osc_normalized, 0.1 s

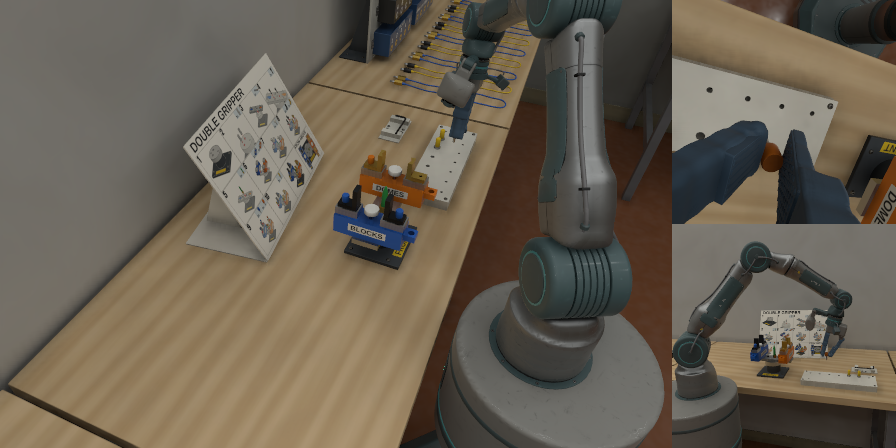R 403 -395 1011, -5 24 -97, -22 94 25, 14. Base. Camera 11 661 1695, 42 -61 -67, -81 -59 3

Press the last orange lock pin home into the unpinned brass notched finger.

[-0.012, 0.112, 0.079, 0.000, 0.000, 0.000, 0.81, 0.000, 0.000, 0.000]
